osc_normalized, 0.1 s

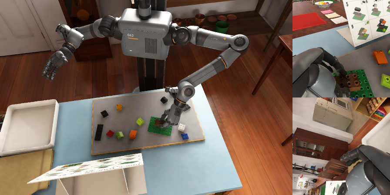R 490 -326 359, 88 44 15, 47 -78 -42, 96, tips 17 -13 122, 29 106 123, 6 107 125, -18 107 121. L 504 181 56, 2 -53 -85, -98 -17 9, 14, tips 16 -26 123, 25 -67 125, 6 -45 63, -14 -43 56. Base. Camera 1065 242 1029, -58 -15 -80, -21 98 -3

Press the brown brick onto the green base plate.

[0.000, 0.000, 0.000, 0.000, 0.000, 0.000, -1.00, 0.000, 0.000, 0.000, 0.000, 0.000, 0.000, 0.000, 0.000, 0.000, 0.000, 0.000, 0.000, -0.003, -0.004, -0.023, 0.000, 0.000, 0.000, 0.99, 0.000, 0.000, 0.000, 0.000, 0.000, 0.000, 0.000, 0.000, 0.000, 0.000, 0.000, 0.000, 0.000, 0.000, 0.000]
